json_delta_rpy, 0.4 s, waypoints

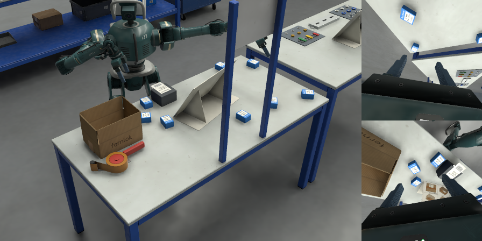R 398 -110 268, 11 30 -95, -94 35 0, 100. L 443 716 319, 8 53 -85, -99 15 0, 74. Base. Camera 2414 -348 1468, -77 21 -60, 27 96 -1

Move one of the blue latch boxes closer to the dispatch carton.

{"right": {"position": {"x": -0.3, "y": 0.2, "z": 0.2}, "rotation": {"roll": -0.1, "pitch": 0.0, "yaw": 0.0}}, "left": {"position": {"x": 0.0, "y": 0.2, "z": 0.1}, "rotation": {"roll": 0.0, "pitch": -0.1, "yaw": 0.0}}, "base": {"forward": -18.8, "left": 61.1, "turn_left": -2.5}}
